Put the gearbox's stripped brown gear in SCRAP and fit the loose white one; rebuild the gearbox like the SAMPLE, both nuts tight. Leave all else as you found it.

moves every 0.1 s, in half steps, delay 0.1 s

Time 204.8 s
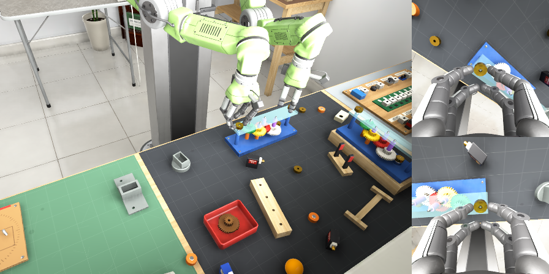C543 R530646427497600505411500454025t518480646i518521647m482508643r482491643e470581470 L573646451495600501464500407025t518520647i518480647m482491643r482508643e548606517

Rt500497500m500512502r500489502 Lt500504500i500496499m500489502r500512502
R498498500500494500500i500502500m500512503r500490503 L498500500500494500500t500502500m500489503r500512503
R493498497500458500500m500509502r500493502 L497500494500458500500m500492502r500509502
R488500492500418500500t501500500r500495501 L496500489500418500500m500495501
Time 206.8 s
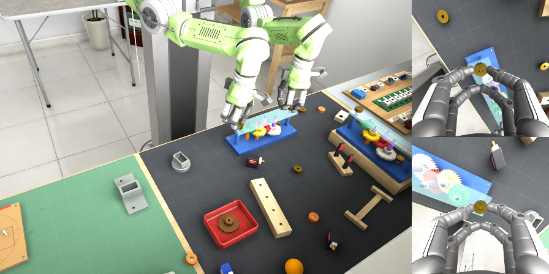C543 R529646425496600503436500423018t517483645i518518645m482505641r482495641e470585470 L573646449495600499503499400018t520517646i518483646m482495642r482505642e548605518

R505498507500560500500 L498498511500560500500t499480491i500527487m500515492r500485492
R504498499500524498500 Lt500480492i500526488m500514493r500486493
Lt499481492i500525488m500513493r500487493
Li500525489
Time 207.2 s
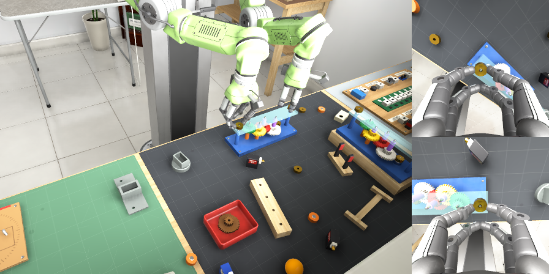C543 R530646427497600505413500451018t517484645i518517645m482505641r482495641e470582470 L573646451495600501467499406018t519517646i518483646m482494642r482505642e548606518

Rt501515494i500479491m500489494r500511494 Lt499486495i500519493m500509496r500491496
R501496496500502500500t500505498i500492497m500496498r500504498 L500498500500504500500t500495499i500507498m500503499r500497499
R502496498500506500500t500499500i500501500m500501500r500499500 L500498502500508500500t501500500i500500499m500499500r500501500
R502496498t500499500m500501500 L500496502t500501500i500499500
R500492498t500499500i500501500m500501500r500499500 L498492500t500502500i500499500m500499500r500501500
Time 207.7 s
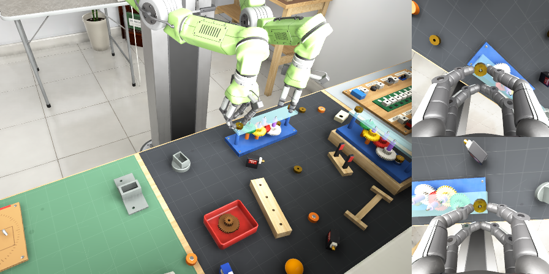C543 R530646427497600505412500453020t517482646i518518645m482506642r482494642e470582470 L573646451495600501465499406021t519518647i518482646m482493643r482506643e548606518

R498480498t500498500i500502500m500502500r500498500e500516500 L500476500500498498500t500502500i500499500m500498500r500502500
R495466495498496500500t500495500i500506500m500508501r500492501e502518498 L506454497500492498500t500506500i500495500m500492501r500508501
R486450478500486500500t501488500i500512500m500518503r500482503e505512491 L524434484500474500500t499511500i500489500m500482503r500518503e505478491
R475440460500474500500t501488501i500512501m500521504r500479504 L542422472500454502500t499512500i500488500m500479503r500521503
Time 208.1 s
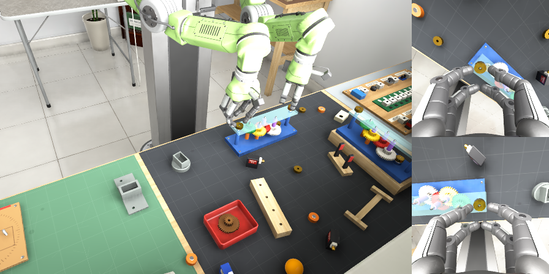C543 R530641425497600504413500451029t517477646i518523646m482512642r482488643e470584469 L575639450495600501469499405030t519523647i518478646m482488643r482511643e550600515

R466442443500464500500i500508501m500517503r500483503 L546432470502452502500t499507500m500483502r500517502
R462446435500460500500m500510502 L536446475502460500500t500503500m500490501r500510501
R466456445500464502500m500505501r500495501e511498472 L520470488500478500500m500495501r500505501
R475466462500472502500 L506488497500492500500r500503501e500468502
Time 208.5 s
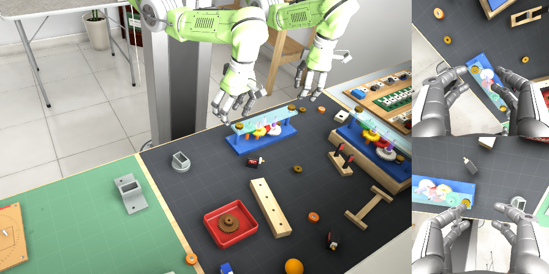C543 R523630414497600504426501433049t518467647i518532646m482530646r482470646e472582465 L583627444494600500498500400049t518532647i518468646m482470646r482530646e554591509

R486482480
R495494495498496500500 Lr500501500
hold
hold
